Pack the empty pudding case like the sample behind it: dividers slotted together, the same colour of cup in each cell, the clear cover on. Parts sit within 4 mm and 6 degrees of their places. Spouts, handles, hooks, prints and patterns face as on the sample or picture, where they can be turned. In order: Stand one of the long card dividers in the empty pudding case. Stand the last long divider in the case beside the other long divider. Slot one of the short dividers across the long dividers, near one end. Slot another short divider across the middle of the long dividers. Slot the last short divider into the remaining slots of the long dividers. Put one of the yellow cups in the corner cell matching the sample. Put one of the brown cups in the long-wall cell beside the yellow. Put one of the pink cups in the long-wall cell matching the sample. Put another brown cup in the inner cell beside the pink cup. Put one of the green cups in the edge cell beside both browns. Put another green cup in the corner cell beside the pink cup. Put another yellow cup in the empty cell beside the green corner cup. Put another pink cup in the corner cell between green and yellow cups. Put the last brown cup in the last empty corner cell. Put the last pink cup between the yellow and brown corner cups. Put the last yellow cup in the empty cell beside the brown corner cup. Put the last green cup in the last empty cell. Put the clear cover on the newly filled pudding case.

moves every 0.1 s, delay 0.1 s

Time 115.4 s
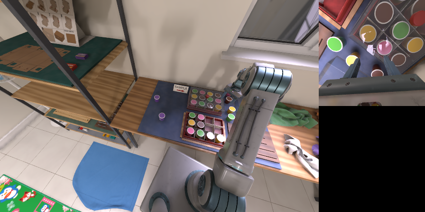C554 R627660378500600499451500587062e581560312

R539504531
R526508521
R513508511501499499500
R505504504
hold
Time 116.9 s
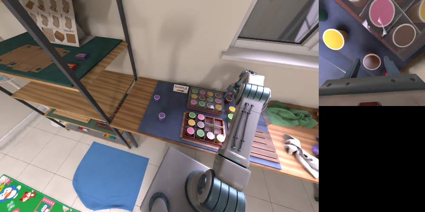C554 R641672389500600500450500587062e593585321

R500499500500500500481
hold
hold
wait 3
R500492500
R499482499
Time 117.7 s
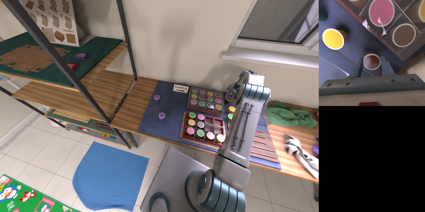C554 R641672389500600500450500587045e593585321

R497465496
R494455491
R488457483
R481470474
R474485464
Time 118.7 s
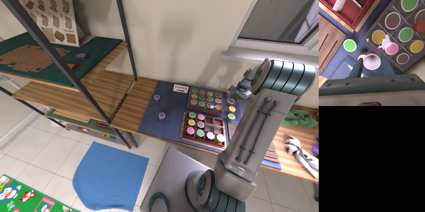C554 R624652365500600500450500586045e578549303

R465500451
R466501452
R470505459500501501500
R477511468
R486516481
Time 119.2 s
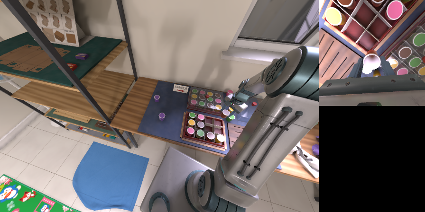C554 R607653341500600500450500587045e569535288

R494518491
R498512498
R500505500
hold
hold
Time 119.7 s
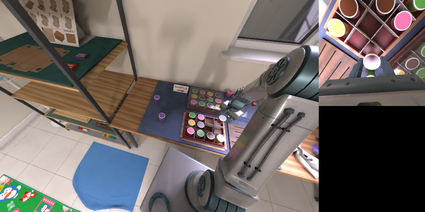C554 R603659336500600500450500587045e569535288

R499506500
R499512500
R499520500
R500523501
R499521500
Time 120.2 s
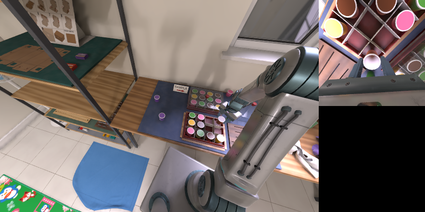C554 R603663336500600500450500587045e570536291

R500514500
R500506499
R500502499
hold
hold
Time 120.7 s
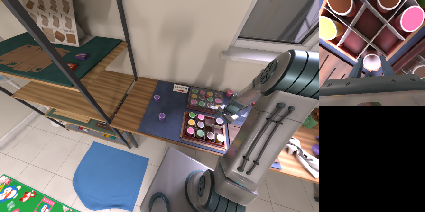C554 R603669336500600500450500587045e572539294

R500501500500500500508
hold
hold
hold
R500496499
R500489500
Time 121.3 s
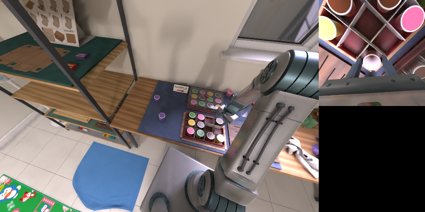C554 R603669336500600500450500587053e572539294

R502481503500500499500
R507477510501500498500
R515481521502500496509
R524488535503500494500
R530496544504500492500e499515523
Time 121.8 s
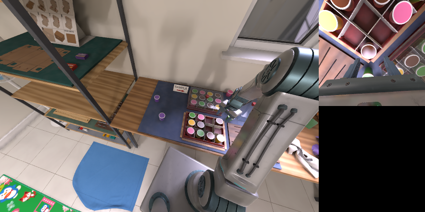C554 R606661342503600502450500587062e570537292

R533499549505500491500
R534499550505500491500
R534499549505500491500
R534500549506500491500
R534499549506499490500
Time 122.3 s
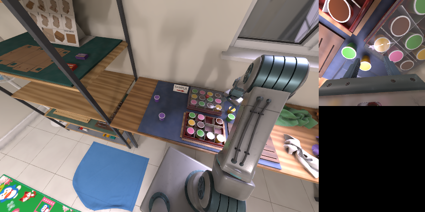C554 R623660366518598509451501587062e571546304

R534499550506499490500
R534499550505500491500
R534499550505500491500
R534499549506500491500
R533500548506500491500
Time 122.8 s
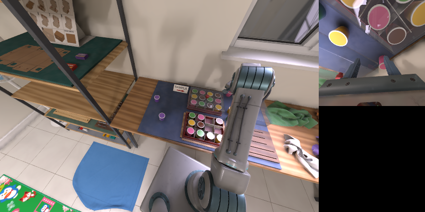C554 R639660390532593518450501587062e574562316

R532501547506500491500
R527504539504500492500
R518508526503500495500
R509508513502500497500
hold
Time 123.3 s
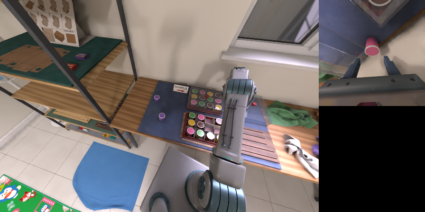C554 R652662409543587524451500587062e579582325

hold
hold
hold
R500504500
R500509500
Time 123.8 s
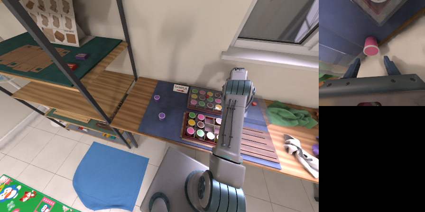C554 R652663409543587524450500587062e580583326

R499515500
R499518499
R499517499
R500512500
R500506501
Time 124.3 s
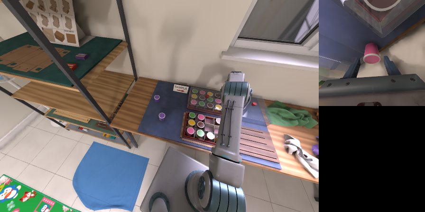C554 R652670409543587524451500587062e580586327

R500502500
hold
R500500499500500500481
R500500500
hold
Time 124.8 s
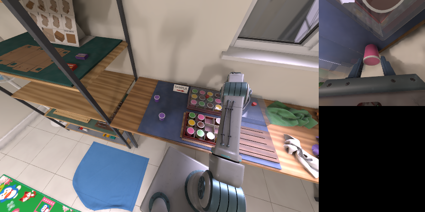C554 R652671409544587525451500587045e580587327

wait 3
R500492500
R500482499500499500500
R498466497500498500500
R496456492500497500500
R491458484500493500500
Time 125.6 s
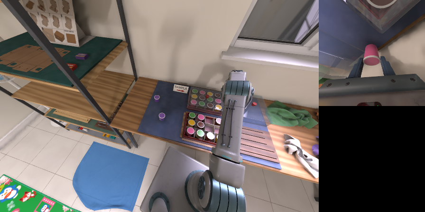C554 R652665409543587525449500586045e579583326

R486469476500489500500
R481484468500485500500
R478493463500482500500
R476499459500480500500
R476500458500480500500
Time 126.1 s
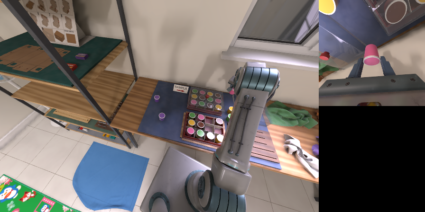C554 R644652397537586534433500574045e577559313

R475501458499481501500
R475501459499481501500
R475501459499480501500
R475501459499480500500
R475501459499480500500
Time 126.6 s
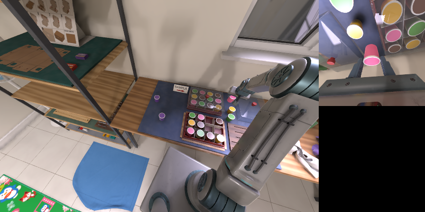C554 R632651376524587544412500547045e584543292

R474501459500481501500
R475501458500481501500
R475500458500480501500
R475501458499480501500
R475501458499480501500
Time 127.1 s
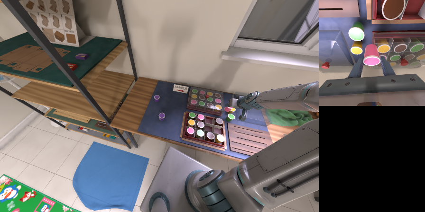C554 R619651356508586550401501515045e595537269

R475501457500480501500
R474501457500480501500
R475501457500481501500
R475501459499481501500
R478506464500483501500
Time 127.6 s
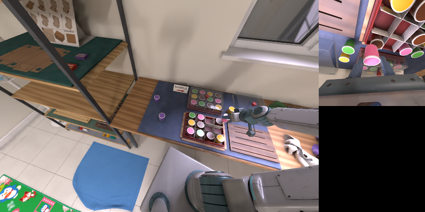C554 R606651334491587549402501480045e602537246

R483511471500486501500
R490517482500492501500
R495517492499496500500
R498512498
hold
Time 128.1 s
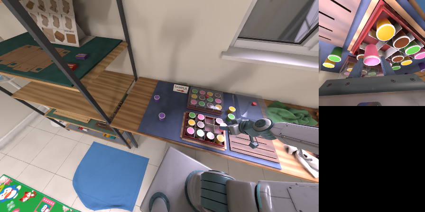C554 R599657322481587546408500461045e608541236

hold
hold
hold
R499505500
R499512500
R499519501
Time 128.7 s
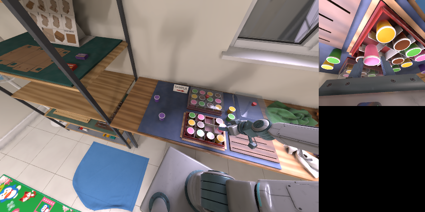C554 R599659322481587546408500461045e608541238

R500522501
R500519500
R500513500
R500506499
R500502500
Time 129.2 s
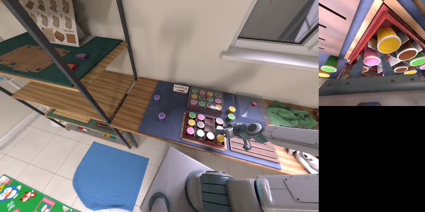C554 R599668322481587546408500461045e613546243

hold
hold
R500501500500500500508
hold
hold
hold
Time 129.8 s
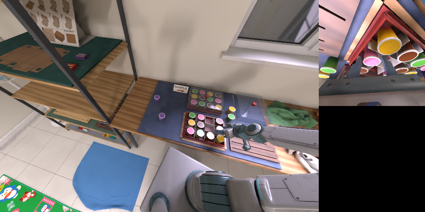C554 R598668322481587546408500461053e614546244

R500496500
R500489500
R502483502
R506479506498499499500
R514482516495498498509
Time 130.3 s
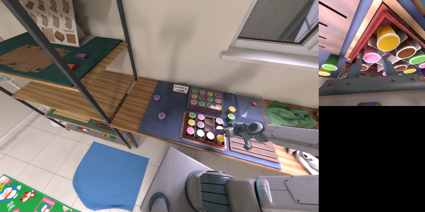C554 R599665322481587546408500461053e612544242

R524489527491496496500
R532497535489495495500
R536500539488494494500
R537501539487494494500
R537501539487494493500
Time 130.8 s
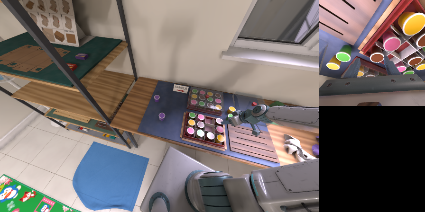C554 R611660335484594531411500455062e609543255

R537501539488494493500
R537501539488495492500
R536501538488495492500
R535503537489495492500
R529506529491495493500
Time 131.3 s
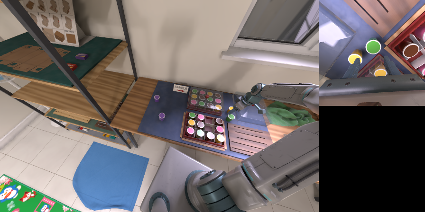C554 R629661355493599509416499446062e611554279

R519509519494497495500
R509509509
R504505503
hold
hold
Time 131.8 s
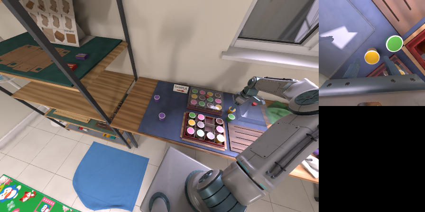C554 R638664363500600499418499443062e612563291

hold
hold
hold
R499500501
hold
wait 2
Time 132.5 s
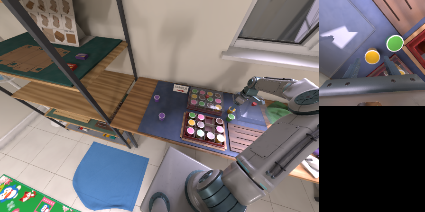C554 R638664364500600500418500443062e612563291

R499507500
R499514500
R499519500
R500517500
R499511499
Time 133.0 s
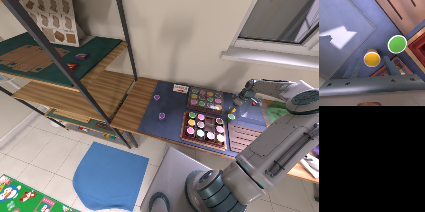C554 R637669364500600500418500443062e612565292

hold
hold
R501499500500500500481
hold
R500500500
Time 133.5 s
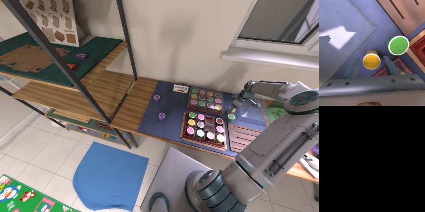C554 R637671364500600500418500443046e613566293

hold
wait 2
R500493500
R500484500
R500469500
R499460500
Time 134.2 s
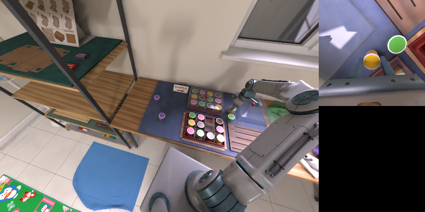C554 R637667364500600500418500443045e612565292

R494461497
R486469494
R472482487500501500500
R459491482500502500500e483473484
R451497477500503500500
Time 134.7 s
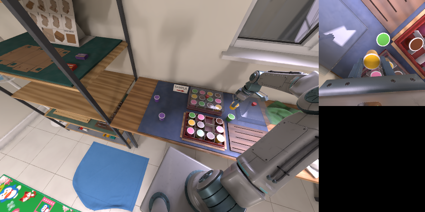C554 R629653360500600500418500443045e607554287

R450499477500503500500
R450500477500503501500
R449500477499502501500
R450499476499502501500
R451500477500503500500
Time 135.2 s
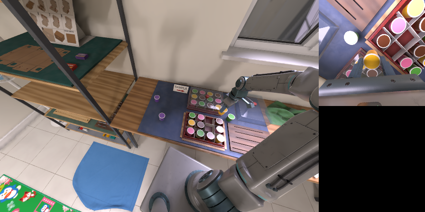C554 R605652349500600500415500447045e595541280

R458504481
R467510485500502500500
R481514491
R491516495
R497511498
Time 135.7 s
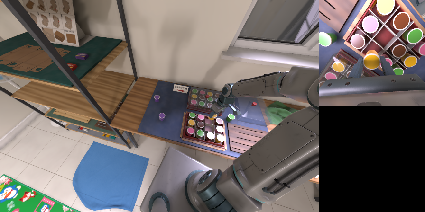C554 R588656341500600500413500450045e586535278

hold
hold
hold
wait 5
R501506500
R501513499
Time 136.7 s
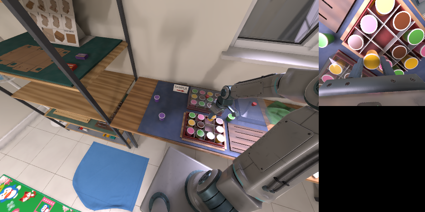C554 R588658341500600500413500450045e586536279

R501521499
R500525499
R500521500
R500515500
hold
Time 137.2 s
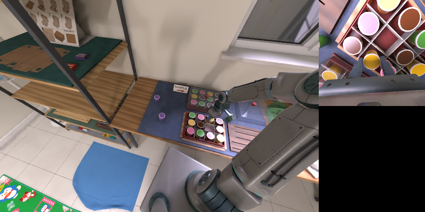C554 R588668340500600500413500450045e589540285

R500502499
hold
hold
R500500500500500500508
hold
hold
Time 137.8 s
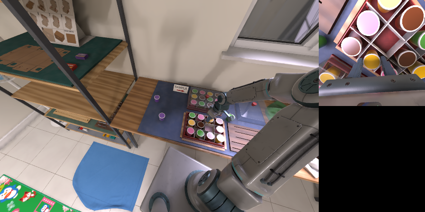C554 R588669340500600500413500450053e589541286

hold
R500496500
R500488500
R505481501
R513479502500501500500
R527483504500502500509
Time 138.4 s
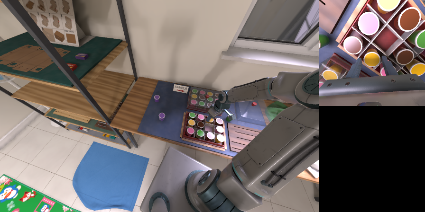C554 R589665341500600500413500450053e589539283

R542490506500503500500
R554497508500503500500e527514495
R559500509500503500500
R559501509500504500500
R556501508500504500500
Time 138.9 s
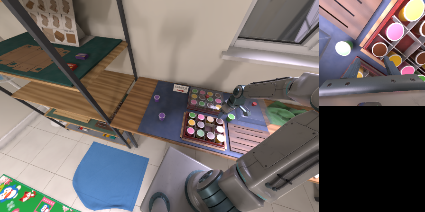C554 R609660344500600500411500454062e597543279

R546505508500503500500
R531509506
R515509503
R505505501
R501501500
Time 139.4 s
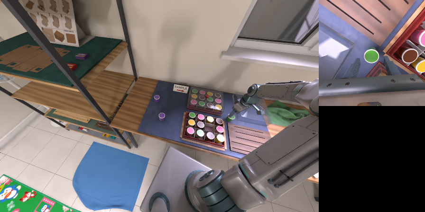C554 R629663347499600500409499457062e607551281

hold
hold
R499507499
R499515499
R499519499
R500517500
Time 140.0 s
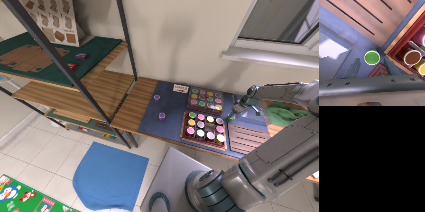C554 R629666347500600500409500458062e608552282

R500511500
hold
hold
R500499500500500500481
hold
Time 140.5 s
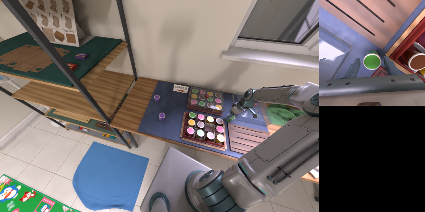C554 R629671347500600500409500458062e609554284

R500500500
hold
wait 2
R500493500
R499485500
R498470499
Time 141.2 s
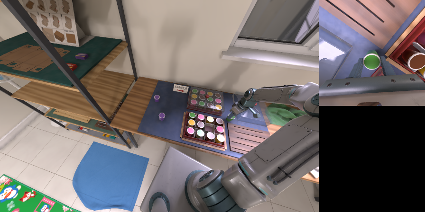C554 R629669347500600500409500458045e609554283

R496462497
R487463494
R475474488500499500500
R462486483500498500500
R454494479500497500500
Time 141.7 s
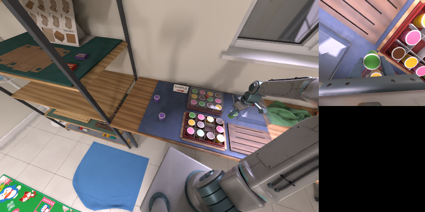C554 R622655344500600500410500457045e602544277

R451499477500497500500
R450500476e476481487
R450500477500498501500
R451500477500497501500
R455502479
